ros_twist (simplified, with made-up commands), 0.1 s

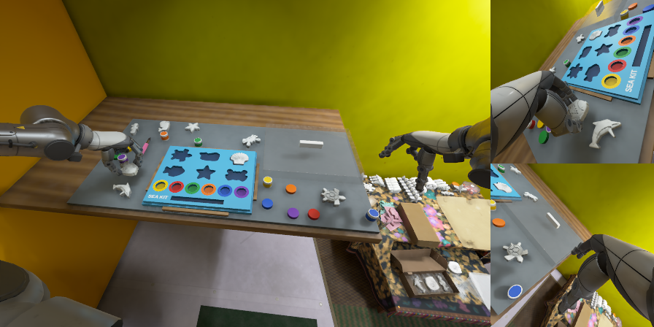R 618 -268 139, 2 1 -100, 88 48 2, 104, tips 9 -10 133, 26 112 135, 6 113 135, -11 43 71. L 488 497 67, 1 0 -100, -89 46 -1, 39, tips 13 -19 134, 25 -75 135, 7 -74 135, -11 -46 61. Base. Head 15 46. Camera 114 22 573, 68 18 -71, 26 -96 0

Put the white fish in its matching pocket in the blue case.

right_twist: {linear: {x: 0.000, y: 0.000, z: 0.000}, angular: {x: 0.00, y: 0.00, z: 0.00}}
right_gripper: {position: 0.104}
right_thumb: {thumb_x: 0.000, thumb_y: 0.000, thumb_z: 0.000}
right_index: {index_x: 0.000, index_y: 0.000, index_z: 0.000}
right_middle: {middle_x: 0.000, middle_y: 0.000, middle_z: 0.000}
right_ring: {ring_x: 0.000, ring_y: 0.000, ring_z: 0.000}
left_twist: {linear: {x: 0.055, y: -0.143, z: 0.003}, angular: {x: 0.01, y: 0.04, z: 0.65}}
left_gripper: {position: 0.024}
left_thumb: {thumb_x: 0.000, thumb_y: 0.000, thumb_z: 0.000}
left_index: {index_x: 0.000, index_y: 0.000, index_z: 0.000}
left_middle: {middle_x: 0.000, middle_y: 0.000, middle_z: 0.000}
left_ring: {ring_x: 0.000, ring_y: 0.000, ring_z: 0.000}
cmd_vel: {linear: {x: 0.000, y: 0.000}, angular: {z: 0.00}}
head: {pan: 0.00, tilt: 0.00}
